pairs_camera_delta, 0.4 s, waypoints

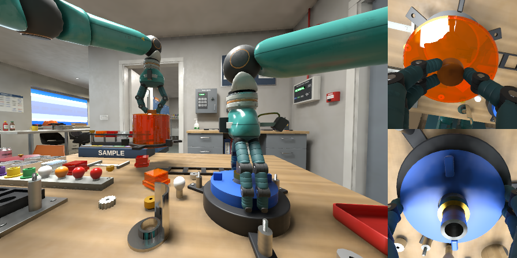R 100 108 267, 2 100 3, -10 3 -99, 121, tips 0 -70 146, 12 68 147, -12 68 147. L -158 -75 494, 0 100 3, 100 0 6, 25, tips 0 21 145, 12 -20 146, -12 -22 146. Base. Camera 164, 0 -100 -3

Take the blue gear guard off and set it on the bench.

R: position x=+0 y=-22 z=-1 rotation rx=+0.2 ry=+0.6 rz=+0.4 grip=-15 thumb thumb_x=+0 thumb_y=+11 thumb_z=+3 index index_x=+0 index_y=-10 index_z=+2 middle middle_x=+0 middle_y=-10 middle_z=+3 | L: position x=+0 y=-1 z=-1 rotation rx=-0.4 ry=+0.0 rz=+0.0 grip=-14 thumb thumb_x=+0 thumb_y=-21 thumb_z=-8 index index_x=+0 index_y=+15 index_z=-5 middle middle_x=+0 middle_y=+16 middle_z=-5 | base forward=-1 left=+0 turn_left=+0.0
